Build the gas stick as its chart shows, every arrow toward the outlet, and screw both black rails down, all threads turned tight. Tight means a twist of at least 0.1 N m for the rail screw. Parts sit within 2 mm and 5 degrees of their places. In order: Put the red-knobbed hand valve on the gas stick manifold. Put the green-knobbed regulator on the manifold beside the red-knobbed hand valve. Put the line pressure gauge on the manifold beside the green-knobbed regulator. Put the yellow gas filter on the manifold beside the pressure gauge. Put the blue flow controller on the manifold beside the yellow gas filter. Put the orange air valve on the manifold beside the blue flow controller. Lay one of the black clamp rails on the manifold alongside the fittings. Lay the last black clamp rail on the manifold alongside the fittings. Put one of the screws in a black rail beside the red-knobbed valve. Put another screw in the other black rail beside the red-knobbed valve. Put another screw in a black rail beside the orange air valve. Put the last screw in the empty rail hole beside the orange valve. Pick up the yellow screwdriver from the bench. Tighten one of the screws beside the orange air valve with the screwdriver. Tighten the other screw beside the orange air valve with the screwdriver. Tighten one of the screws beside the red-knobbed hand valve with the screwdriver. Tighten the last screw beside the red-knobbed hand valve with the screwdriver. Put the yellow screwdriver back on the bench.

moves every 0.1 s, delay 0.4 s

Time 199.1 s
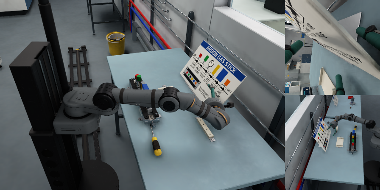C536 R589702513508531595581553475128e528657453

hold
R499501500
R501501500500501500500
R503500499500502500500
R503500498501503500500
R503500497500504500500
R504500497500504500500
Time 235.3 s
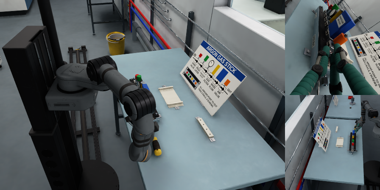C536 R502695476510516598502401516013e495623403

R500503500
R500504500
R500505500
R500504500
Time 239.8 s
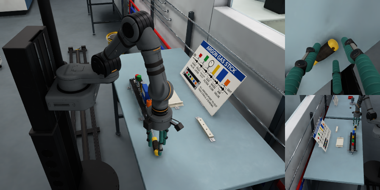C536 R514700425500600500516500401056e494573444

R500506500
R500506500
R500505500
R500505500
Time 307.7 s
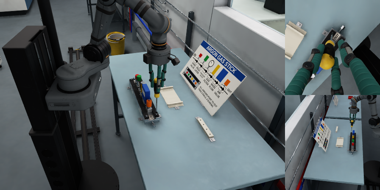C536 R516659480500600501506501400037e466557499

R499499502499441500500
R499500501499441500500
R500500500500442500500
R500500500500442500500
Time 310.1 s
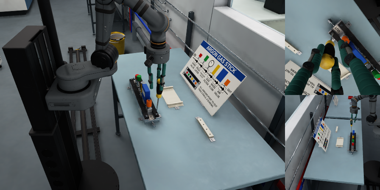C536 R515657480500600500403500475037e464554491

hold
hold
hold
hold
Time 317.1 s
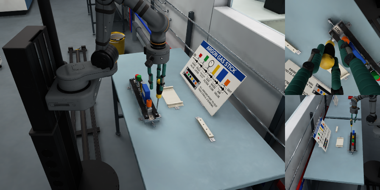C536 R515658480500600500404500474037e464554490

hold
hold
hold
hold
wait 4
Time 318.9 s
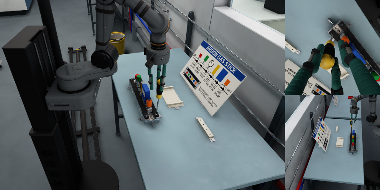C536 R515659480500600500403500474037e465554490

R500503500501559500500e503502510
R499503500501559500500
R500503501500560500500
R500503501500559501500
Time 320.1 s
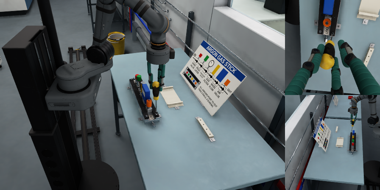C536 R515659481500600500551500586037e466556497

R501503500500559500500
R501503499500560500500
R500503498501560500500
R500503498501559500500
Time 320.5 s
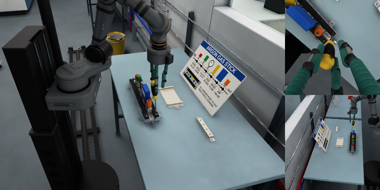C536 R516659481500600500599500514037e467557498

R500503499500559500500
R499503499500555500500
R499503499500534500500
R500503499500513500500
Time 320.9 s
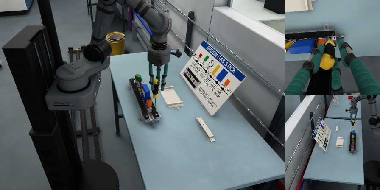C536 R516659481500600500572501431037e467557499

hold
hold
hold
R500499500
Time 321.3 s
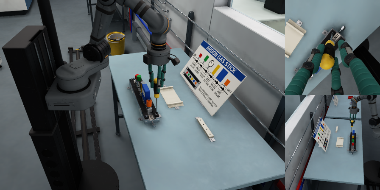C536 R516659480500600501508501400037e467558499

R500496500499496500500
R501496500499475500500
R500498501500453500500
R500499501500443500500
R501500501499442500500
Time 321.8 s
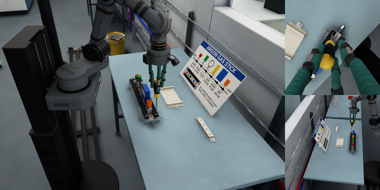C536 R516659480500600501505501400037e466558499

R500500501499442500500e501501501
R499500501500441500500
R499500501500441500500
R500500500499441500500
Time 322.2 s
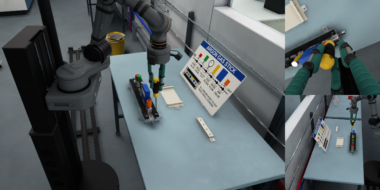C536 R516658480500600500560500420037e466557499

R500500500499442501500
R499499500500442501500
R498500500500441500500
R499500500500441500500
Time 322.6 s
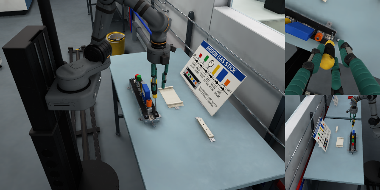C536 R516658481500600500600500497037e466557499

R499500500500442501500
R500500499500442501500
R500500499500441500500
R499500499500441500500
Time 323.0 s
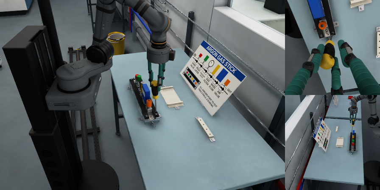C536 R515658481500600499565500576037e466556498

R499500499499442500500e499500498
R500500499499442500500
R500500500500442500500
R500500499500441500500
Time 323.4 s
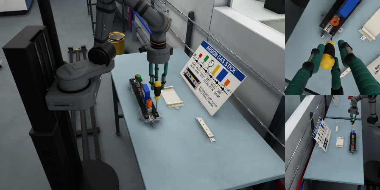C536 R515658481500600500481500598037e465555495

R501500499500441500500
R500500500499446500500
R500500500499467500500
R500499500500488500500
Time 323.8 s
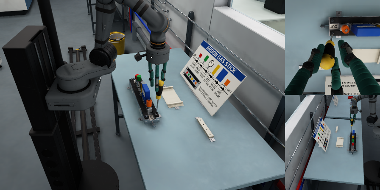C536 R515658481500600500412501547037e465555494

hold
hold
hold
hold
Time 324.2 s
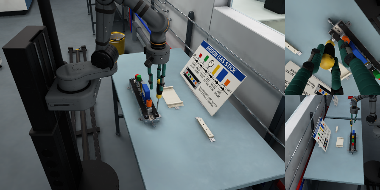C536 R515658480500600500403500476037e464554490

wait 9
R500502500
R500505501
R500505501
R500504500500504500500
R499503500500525500500
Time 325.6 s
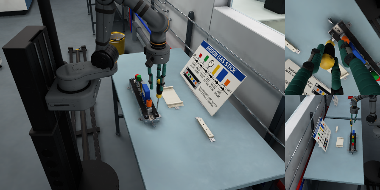C536 R515658480500600500404500474037e464554490

R500503500500547501500e503501510
R500503501500557501500
R499503501500559500500
R499503500500559500500
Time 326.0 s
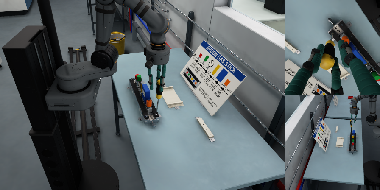C536 R515659480501600500403501476037e465554490

R500503500501559501500
R500503500501559501500
R500503500500559501500
R500503501500560500500
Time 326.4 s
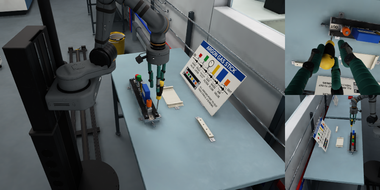C536 R515659481501600500414501552037e465555494

R500503501500560500500
R500503500501559501500
R501503500501559501500
R500503500501559500500
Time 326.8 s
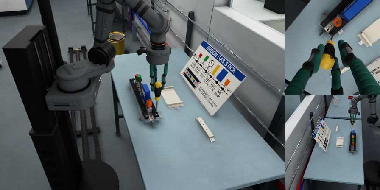C536 R515659481500600500487500599037e466555496

R500503500500559500500
R501503500501560500500
R501503499501560501500
R501503499501559500500
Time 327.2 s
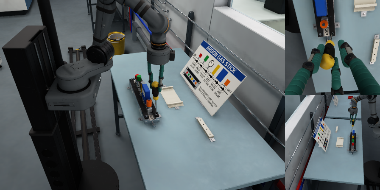C536 R516659481500600500569500572037e467556497

R500503499500559500500
R500503499500559500500
R500503499500559500500
R500503499500559500500
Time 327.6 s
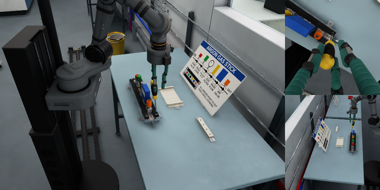C536 R516659481500600500600500491037e467557498

R500503499500555500500
R500503499500535500500
R500503499
hold
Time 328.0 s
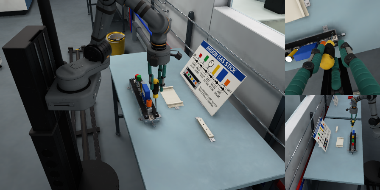C536 R516659480500600501556500417037e467557499

hold
hold
R500499499
R500496499499497500500
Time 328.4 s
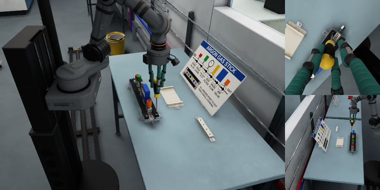C536 R516659480500600501506501400037e467558499

R500496500499476500500
R500498501500453500500
R500499501500443501500
R501500500499442500500e500501501
R500500501500442500500
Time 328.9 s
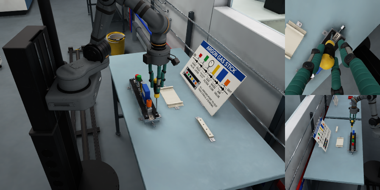C536 R516659480500600500508500400037e466557499

R499499501500442500500
R500500500500441500500
R500501500500441500500
R499500500500442500500
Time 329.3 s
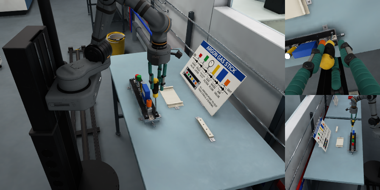C536 R516658480500600500577500436037e466557499

R499499500499442500500
R499500500499441500500
R499500500500441501500
R499500500500442501500
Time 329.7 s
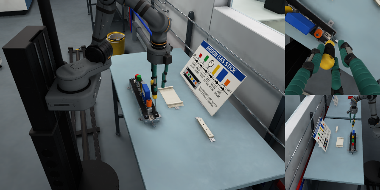C536 R516658481500600500598500520037e466556498

R499500499500442500500
R500500499500441500500e499499499
R500500500500441500500
R500500500499442500500
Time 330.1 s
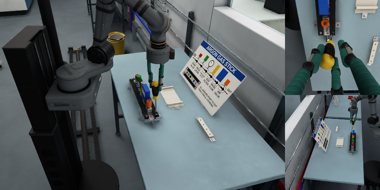C536 R515658481500600499546500589037e466556497

R500500499499442500500
R500500499499441501500
R500500499500441501500
R500500499500442500500
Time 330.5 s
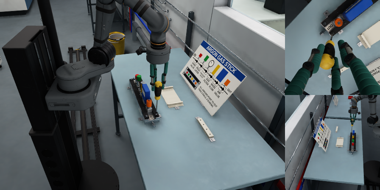C536 R515658481500600500460500591037e465555496

R500500499500446500500
R500499500500466500500
R500499500500488500500
R500500501
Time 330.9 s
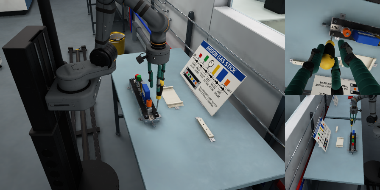C536 R515658480500600500403500526037e465555493

hold
hold
hold
hold
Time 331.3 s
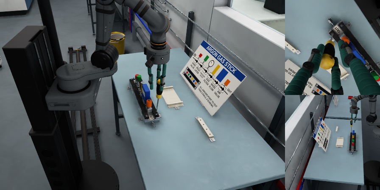C536 R515658480500600500404500473037e465554490

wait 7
R500502501
R501504501
R501505501
R500504500500504500500
R499504500500525500500
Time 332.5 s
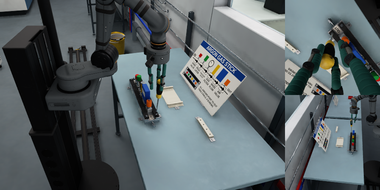C536 R515658480500600500404500474037e465554490

R499504500500547500500
R500504500500557500500
R500504500500559501500e504502510
R500504500501559501500
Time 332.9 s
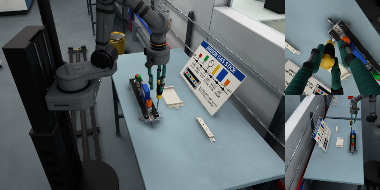C536 R515659480500600500402500481037e466554490

R500504500500559500500
R500504500500559500500
R500504500501559500500
R500504500501560500500
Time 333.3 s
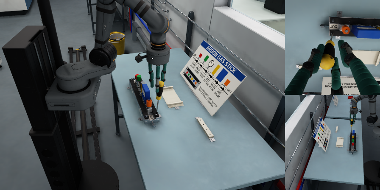C536 R515659481500600500421500561037e466555494

R500504500500560501500
R501504501500559501500
R501504500500559500500
R500504500501560500500
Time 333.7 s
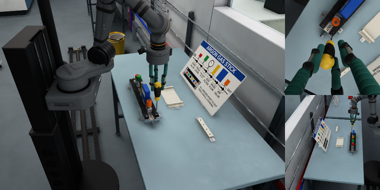C536 R515659481501600500498500600037e466555496

R500504499501560500500
R501504500501559500500
R501504500500559500500
R501504500500559500500
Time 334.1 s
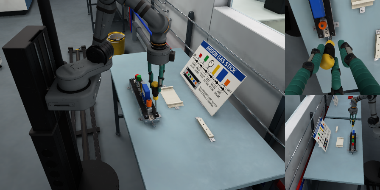C536 R516659481500600500577500564037e467556497

R501504499501559500500
R500504498501559500500
R500503498500560500500
R500503499500560500500
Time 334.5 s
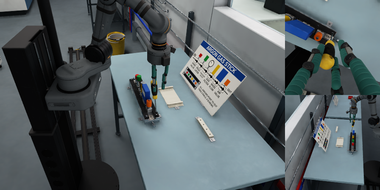C536 R516659481500600500598500480037e467557498

R500503499500555500500
R500503499500534500500
R500503499500513500500
hold
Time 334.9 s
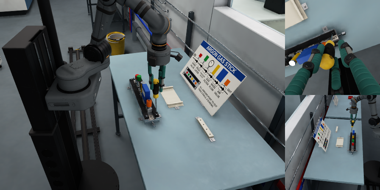C536 R516660480500600501546501411037e467557499

hold
R500503500499500500500
hold
R500499499
